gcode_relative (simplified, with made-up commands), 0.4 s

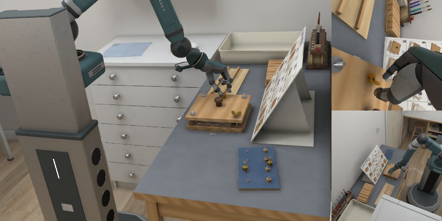R 248 -517 83, -28 -40 -87, 81 -59 1, 13, tips 15 27 124, 15 66 126, 7 44 74. Base. Camera -1111 -848 711, 83 35 -44, 33 -93 -12

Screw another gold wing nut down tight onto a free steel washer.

G91 G1 X0.1 Y-0.2 Z6.5
